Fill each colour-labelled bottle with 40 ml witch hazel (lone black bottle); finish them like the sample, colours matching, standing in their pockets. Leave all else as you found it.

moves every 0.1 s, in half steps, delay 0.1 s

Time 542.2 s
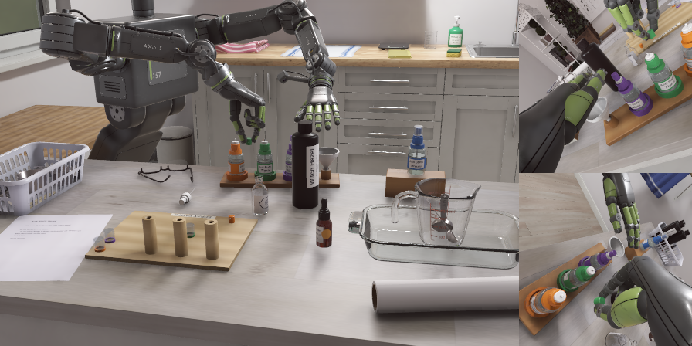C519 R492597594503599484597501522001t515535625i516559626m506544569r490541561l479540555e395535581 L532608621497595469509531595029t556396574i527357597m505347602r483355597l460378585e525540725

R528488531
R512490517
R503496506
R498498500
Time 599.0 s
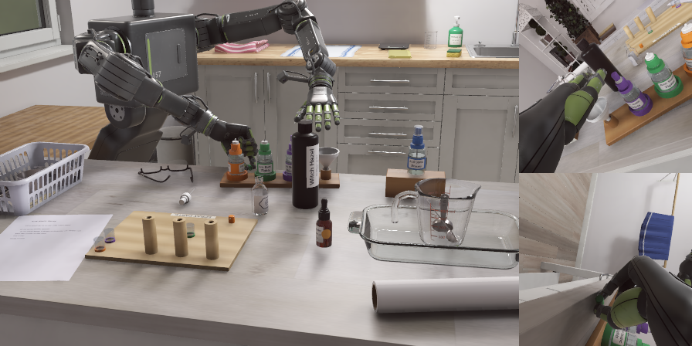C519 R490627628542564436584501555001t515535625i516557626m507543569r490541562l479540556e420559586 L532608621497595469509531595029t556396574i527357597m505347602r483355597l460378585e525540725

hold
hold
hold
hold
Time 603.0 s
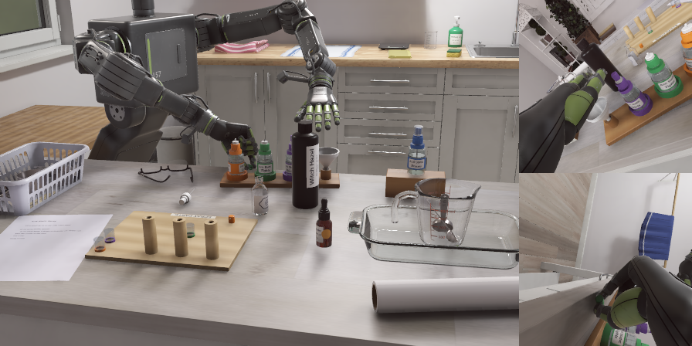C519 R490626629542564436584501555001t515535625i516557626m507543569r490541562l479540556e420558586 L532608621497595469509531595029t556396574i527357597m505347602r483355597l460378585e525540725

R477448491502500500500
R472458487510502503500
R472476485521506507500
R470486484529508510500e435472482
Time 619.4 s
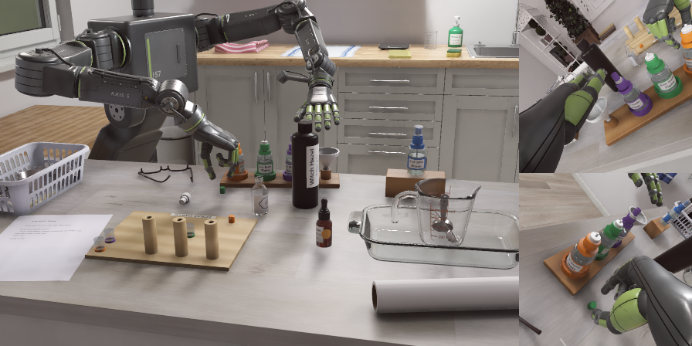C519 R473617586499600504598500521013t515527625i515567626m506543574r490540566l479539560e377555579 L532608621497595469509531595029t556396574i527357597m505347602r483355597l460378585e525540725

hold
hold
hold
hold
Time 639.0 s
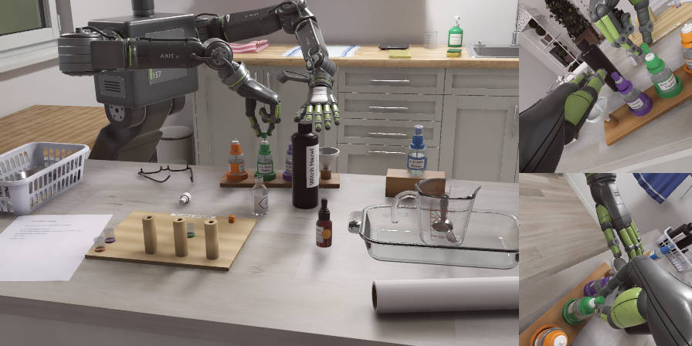C519 R499596602503600502597497522001t515535625i515560626m507544572r490541564l479539558e401545580 L532608621497595469509531595029t556396574i527357597m505347602r483355597l460378585e525540725

hold
hold
hold
hold
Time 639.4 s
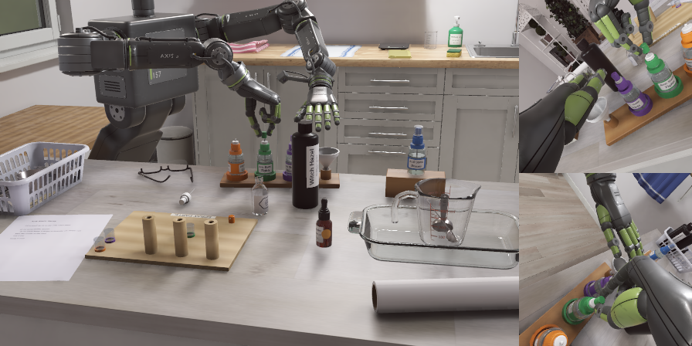C519 R499596602503600502597497522001t515535625i515560626m507544572r490541564l479539558e401545580 L532608621497595469509531595029t556396574i527357597m505347602r483355597l460378585e525540725

hold
hold
hold
hold
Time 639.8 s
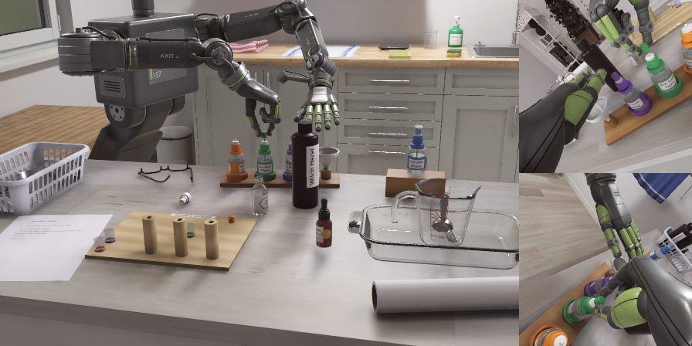C519 R499596602503600502597497522001t515535625i515560626m507544572r490541564l479539558e401545580 L532608621497595469509531595029t556396574i527357597m505347602r483355597l460378585e525540725

hold
hold
hold
hold
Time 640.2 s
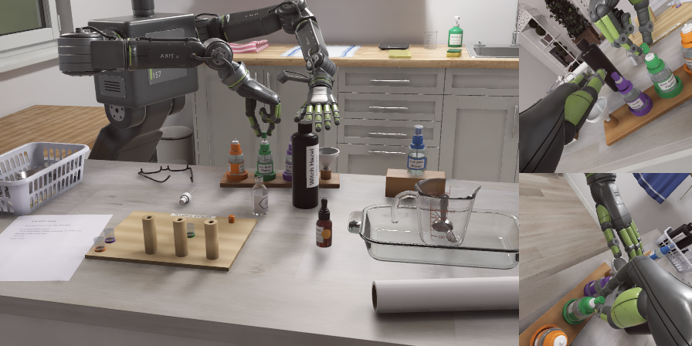C519 R499596602503600502597497522001t515535625i515560626m507544572r490541564l479539558e401545580 L532608621497595469509531595029t556396574i527357597m505347602r483355597l460378585e525540725

hold
hold
hold
hold
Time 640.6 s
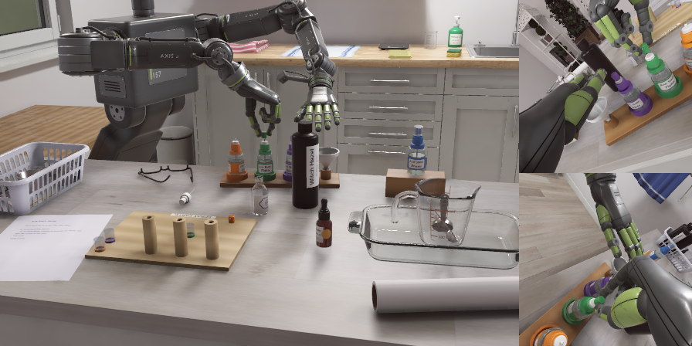C519 R499596602503600502597497522001t515535625i515560626m507544572r490541564l479539558e401545580 L532608621497595469509531595029t556396574i527357597m505347602r483355597l460378585e525540725

hold
hold
hold
hold
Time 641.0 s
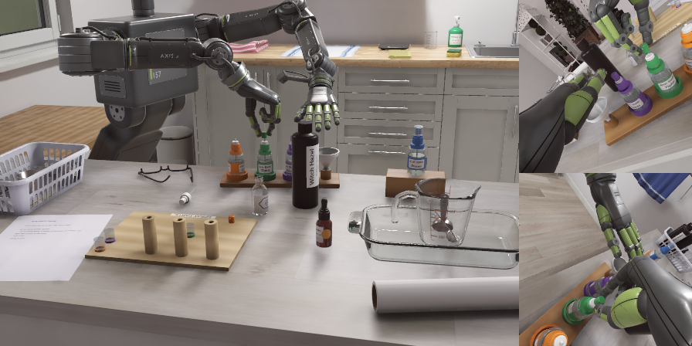C519 R499596602503600502597497522001t515535625i515560626m507544572r490541564l479539558e401545580 L532608621497595469509531595029t556396574i527357597m505347602r483355597l460378585e525540725

hold
hold
hold
hold
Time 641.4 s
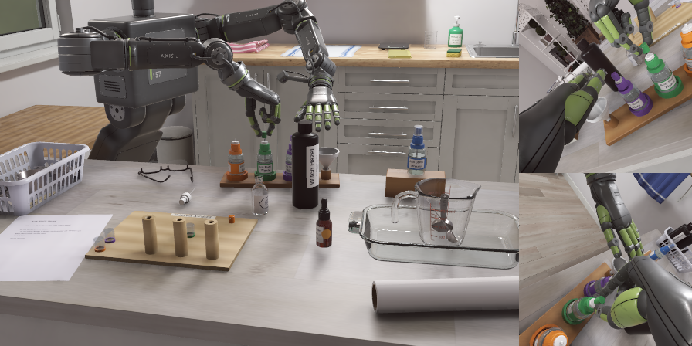C519 R499596602503600502597497522001t515535625i515560626m507544572r490541564l479539558e401545580 L532608621497595469509531595029t556396574i527357597m505347602r483355597l460378585e525540725

hold
hold
hold
hold
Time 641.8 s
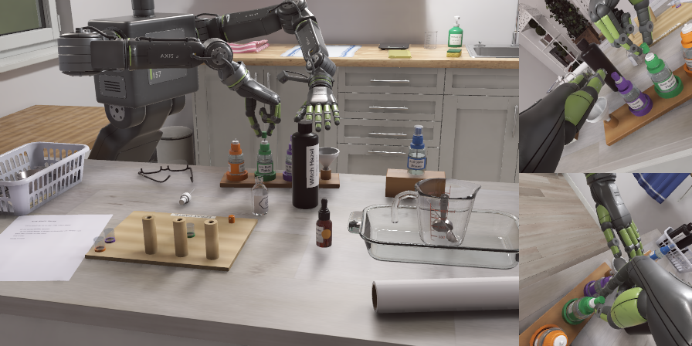C519 R499596602503600502597497522001t515535625i515560626m507544572r490541564l479539558e401545580 L532608621497595469509531595029t556396574i527357597m505347602r483355597l460378585e525540725

hold
hold
hold
hold
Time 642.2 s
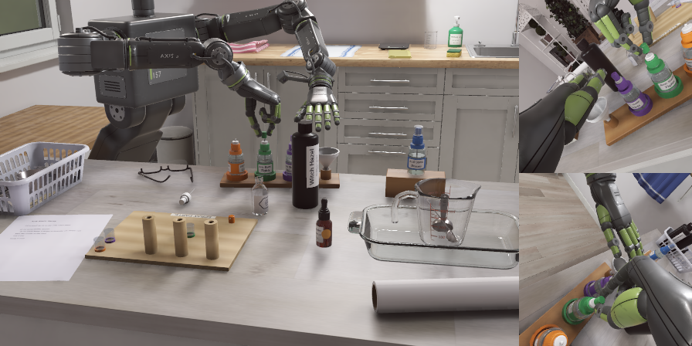C519 R499596602503600502597497522001t515535625i515560626m507544572r490541564l479539558e401545580 L532608621497595469509531595029t556396574i527357597m505347602r483355597l460378585e525540725

hold
hold
hold
hold
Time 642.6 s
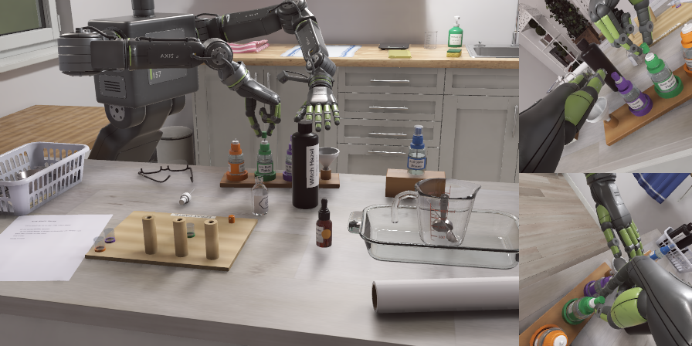C519 R499596602503600502597497522001t515535625i515560626m507544572r490541564l479539558e401545580 L532608621497595469509531595029t556396574i527357597m505347602r483355597l460378585e525540725

hold
hold
hold
hold
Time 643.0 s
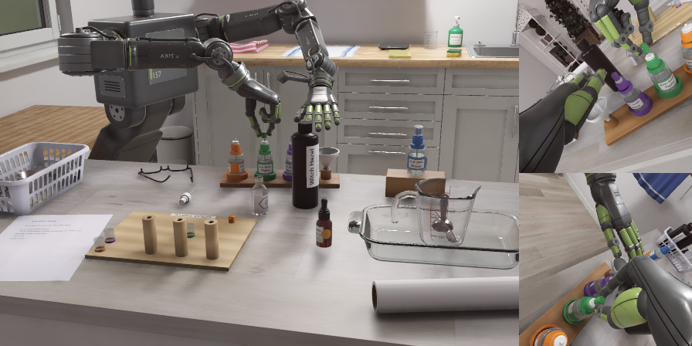C519 R499596602503600502597497522001t515535625i515560626m507544572r490541564l479539558e401545580 L532608621497595469509531595029t556396574i527357597m505347602r483355597l460378585e525540725

hold
hold
hold
R500500502
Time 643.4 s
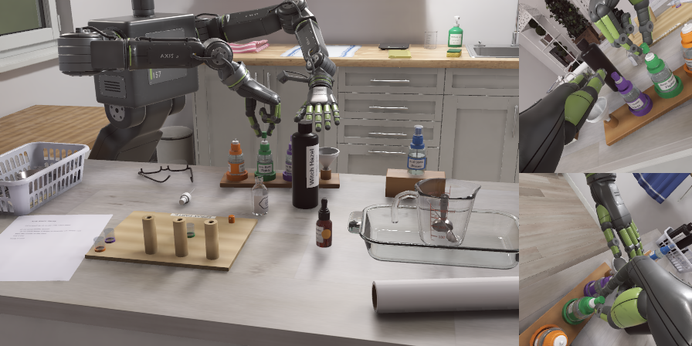C519 R499596602503600502597497522001t515535625i515560626m507544572r490541564l479539558e401545580 L532608621497595469509531595029t556396574i527357597m505347602r483355597l460378585e525540725

hold
R500500504
R499500504
hold
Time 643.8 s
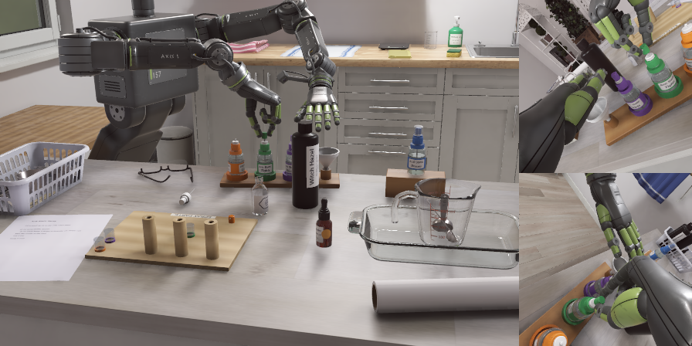C519 R500597602503600502597497522001t515535625i515560626m507544572r490541564l479539558e401545580 L532608621497595469509531595029t556396574i527357597m505347602r483355597l460378585e525540725

hold
hold
hold
hold
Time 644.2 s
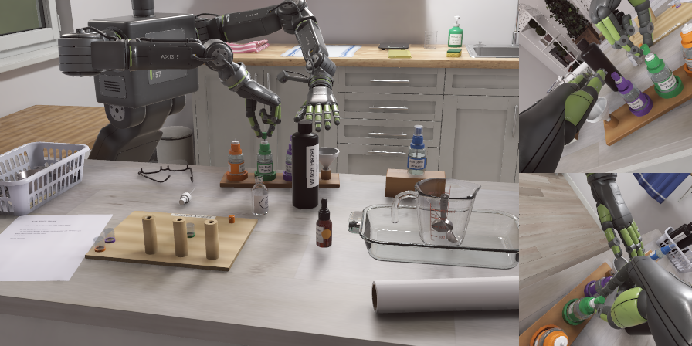C519 R500597602503600502597497522001t515535625i515560626m507544572r490541564l479539558e401546580 L532608621497595469509531595029t556396574i527357597m505347602r483355597l460378585e525540725

hold
hold
hold
hold
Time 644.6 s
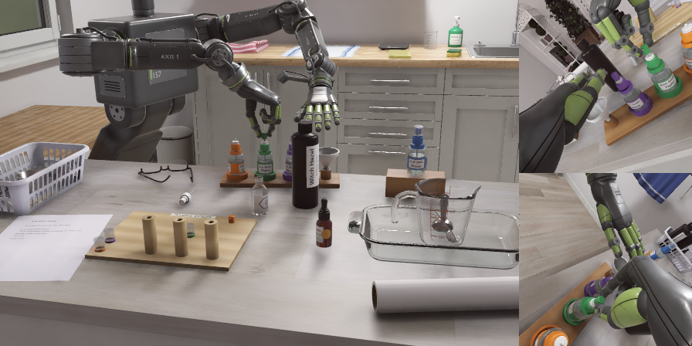C519 R500597602503600502597497522001t515535625i515560626m507544572r490541564l479539558e401546580 L532608621497595469509531595029t556396574i527357597m505347602r483355597l460378585e525540725

hold
hold
hold
hold
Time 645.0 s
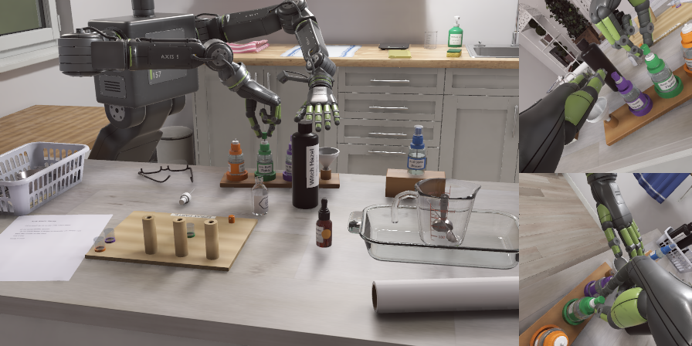C519 R500597602503600502597497522001t515535625i515560626m507544572r490541564l479539558e401546580 L532608621497595469509531595029t556396574i527357597m505347602r483355597l460378585e525540725

hold
hold
hold
hold
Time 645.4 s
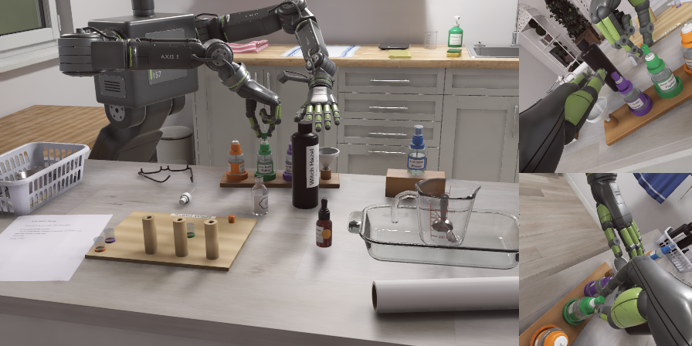C519 R500597602503600502597497522001t515535625i515560626m507544572r490541564l479539558e401546580 L532608621497595469509531595029t556396574i527357597m505347602r483355597l460378585e525540725

hold
hold
hold
hold
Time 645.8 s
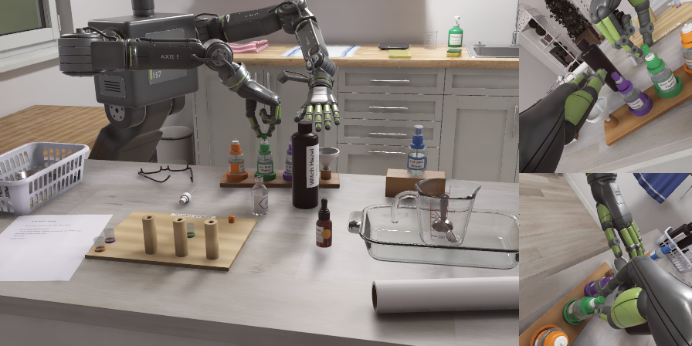C519 R500597602503600502597497522001t515535625i515560626m507544572r490541564l479539558e401546580 L532608621497595469509531595029t556396574i527357597m505347602r483355597l460378585e525540725

hold
hold
hold
hold
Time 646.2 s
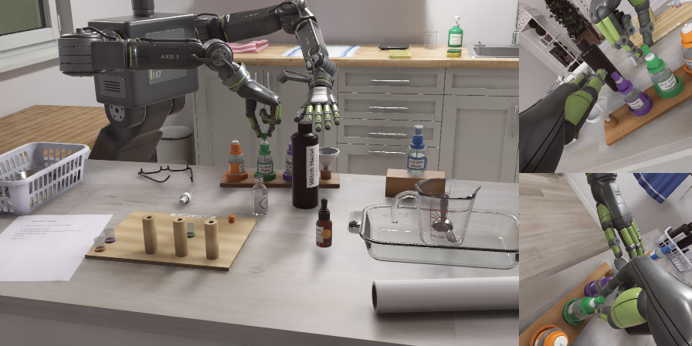C519 R500597602503600502597497522001t515535625i515560626m507544572r490541564l479539558e401546580 L532608621497595469509531595029t556396574i527357597m505347602r483355597l460378585e525540725

hold
hold
hold
hold
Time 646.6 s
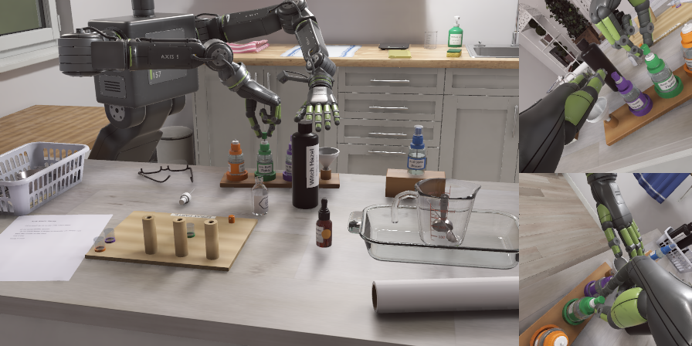C519 R500597602503600502597497522001t515535625i515560626m507544572r490541564l479539558e401546580 L532608621497595469509531595029t556396574i527357597m505347602r483355597l460378585e525540725

hold
hold
hold
hold
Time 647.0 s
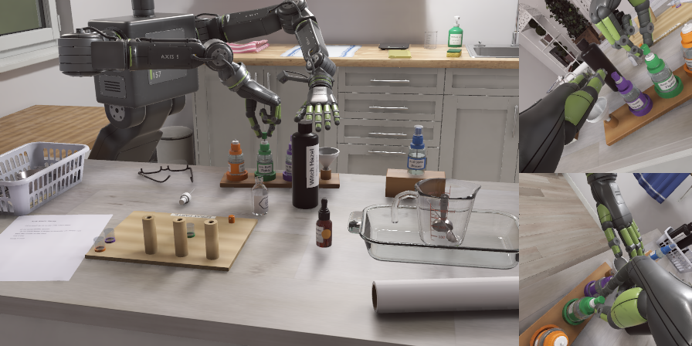C519 R500597602503600502597497522001t515535625i515560626m507544572r490541564l479539558e401546580 L532608621497595469509531595029t556396574i527357597m505347602r483355597l460378585e525540725

hold
hold
hold
hold
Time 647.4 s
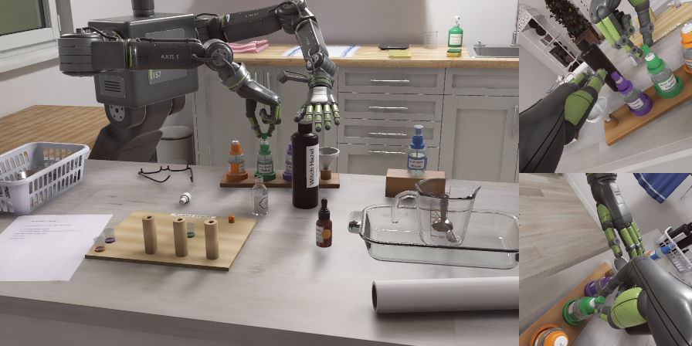C519 R500597602503600502597497522001t515535625i515560626m507544572r490541564l479539558e401546580 L532608621497595469509531595029t556396574i527357597m505347602r483355597l460378585e525540725

hold
hold
hold
hold
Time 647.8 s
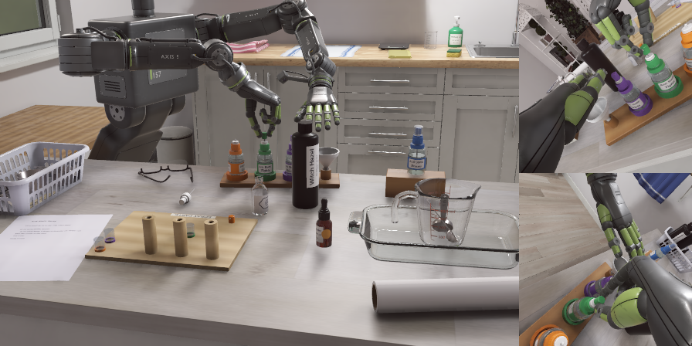C519 R500597602503600502597497522001t515535625i515560626m507544572r490541564l479539558e401546580 L532608621497595469509531595029t556396574i527357597m505347602r483355597l460378585e525540725

hold
hold
hold
hold
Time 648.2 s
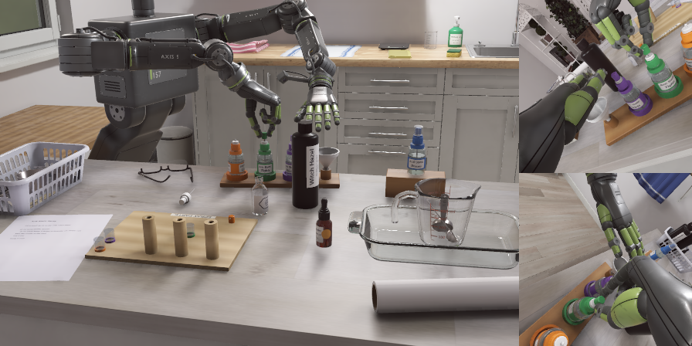C519 R500597602503600502597497522001t515535625i515560626m507544572r490541564l479539558e401546580 L532608621497595469509531595029t556396574i527357597m505347602r483355597l460378585e525540725

hold
hold
hold
hold
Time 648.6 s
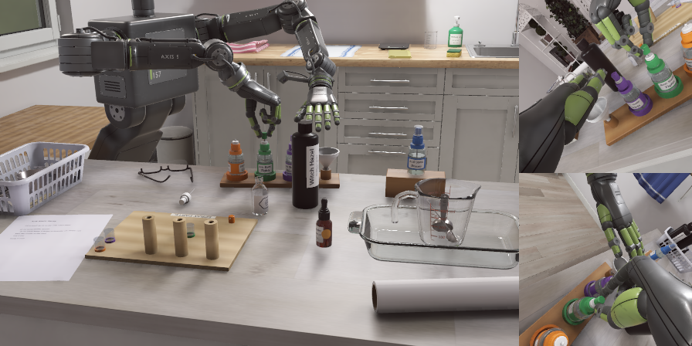C519 R500597602503600502597497522001t515535625i515560626m507544572r490541564l479539558e401546580 L532608621497595469509531595029t556396574i527357597m505347602r483355597l460378585e525540725

hold
hold
hold
hold
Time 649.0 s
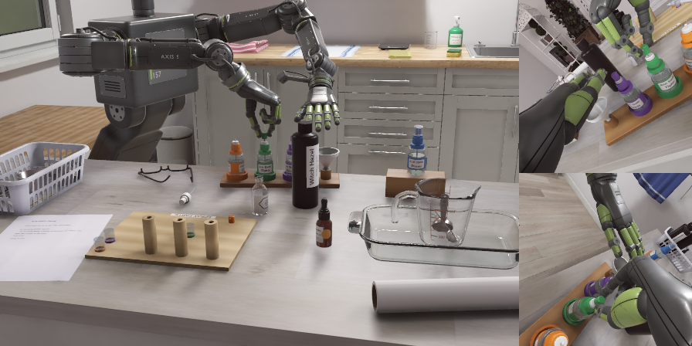C519 R500597602503600502597497522001t515535625i515560626m507544572r490541564l479539558e401546580 L532608621497595469509531595029t556396574i527357597m505347602r483355597l460378585e525540725

hold
hold
hold
hold
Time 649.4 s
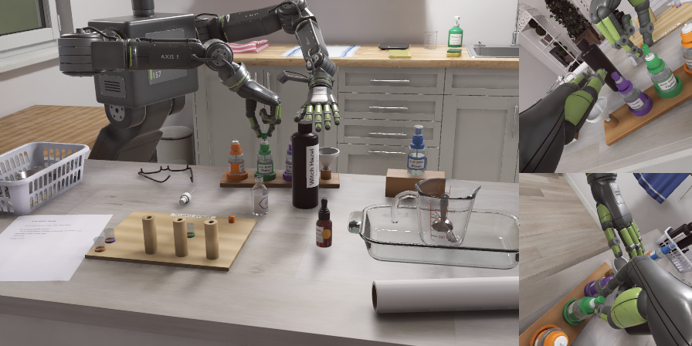C519 R500597602503600502597497522001t515535625i515560626m507544572r490541564l479539558e401546580 L532608621497595469509531595029t556396574i527357597m505347602r483355597l460378585e525540725

hold
hold
hold
hold
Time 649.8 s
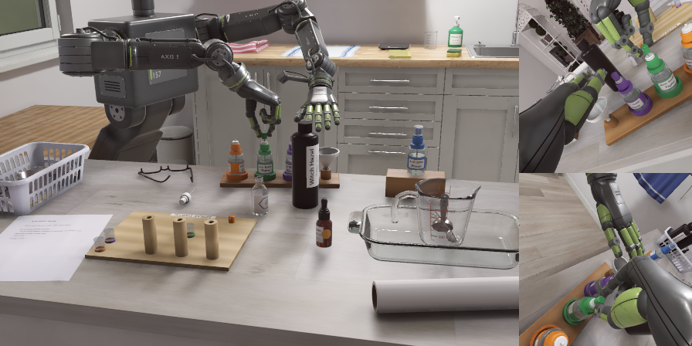C519 R500597602503600502597497522001t515535625i515560626m507544572r490541564l479539558e401546580 L532608621497595469509531595029t556396574i527357597m505347602r483355597l460378585e525540725

hold
hold
hold
hold
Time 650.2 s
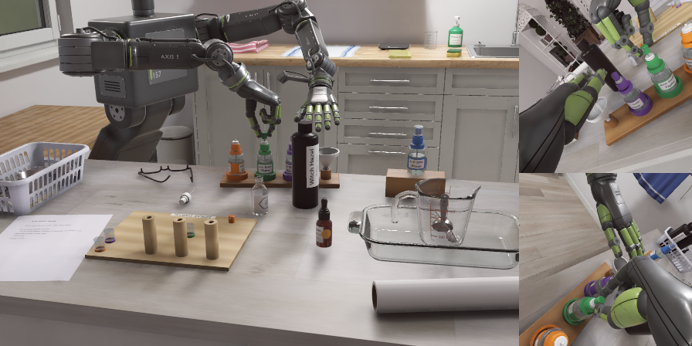C519 R500597602503600502597497522001t515535625i515560626m507544572r490541564l479539558e401546580 L532608621497595469509531595029t556396574i527357597m505347602r483355597l460378585e525540725

hold
hold
hold
hold
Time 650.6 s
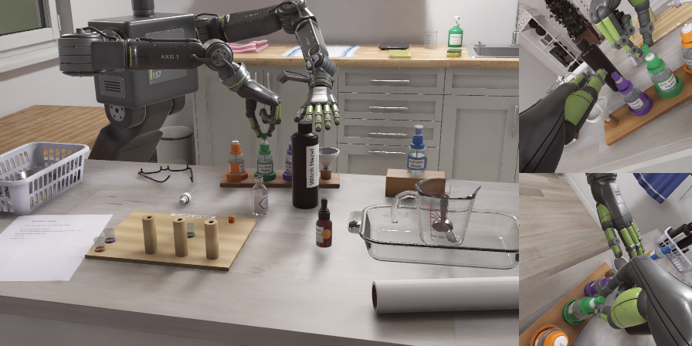C519 R500597602503600502597497522001t515535625i515560626m507544572r490541564l479539558e401546580 L532608621497595469509531595029t556396574i527357597m505347602r483355597l460378585e525540725

hold
hold
hold
hold
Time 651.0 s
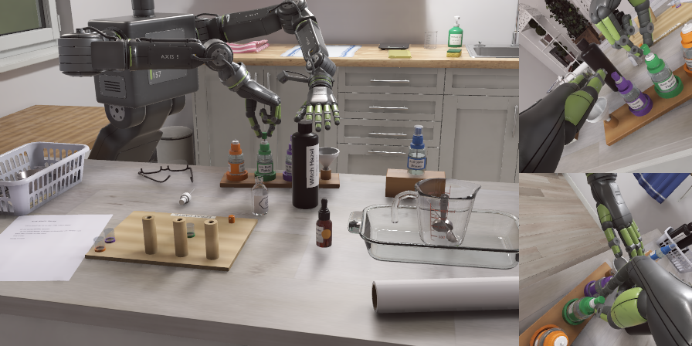C519 R500597602503600502597497522001t515535625i515560626m507544572r490541564l479539558e401546580 L532608621497595469509531595029t556396574i527357597m505347602r483355597l460378585e525540725

hold
hold
hold
hold
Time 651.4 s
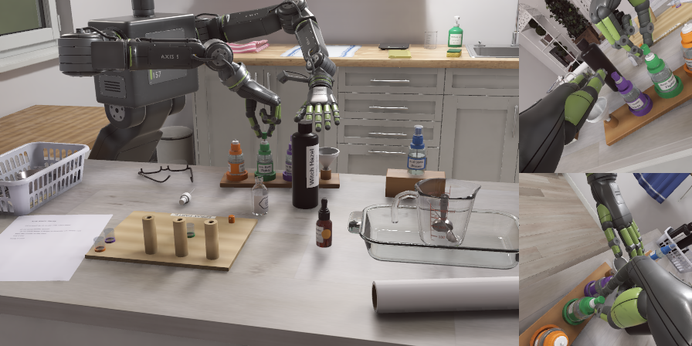C519 R500597602503600502597497522001t515535625i515560626m507544572r490541564l479539558e401546580 L532608621497595469509531595029t556396574i527357597m505347602r483355597l460378585e525540725

hold
hold
hold
hold
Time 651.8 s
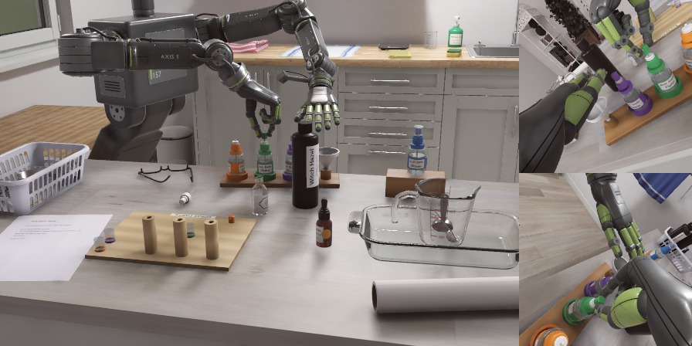C519 R500597602503600502597497522001t515535625i515560626m507544572r490541564l479539558e401546580 L532608621497595469509531595029t556396574i527357597m505347602r483355597l460378585e525540725

hold
hold
hold
hold
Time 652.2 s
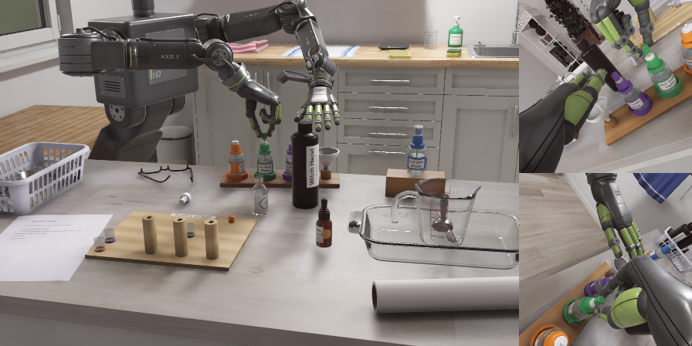C519 R500597602503600502597497522001t515535625i515560626m507544572r490541564l479539558e401546580 L532608621497595469509531595029t556396574i527357597m505347602r483355597l460378585e525540725

hold
hold
hold
hold
